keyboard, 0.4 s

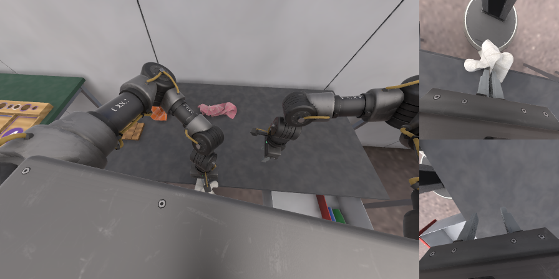R 252 593 265, 0 100 0, 21 0 98, 51. L -21 659 160, 0 99 -14, -100 1 7, 4. Base. Head 12 60. Camera 1524, 0 87 50, 100 0 0

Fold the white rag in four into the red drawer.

L> d4 r9 w31 x4
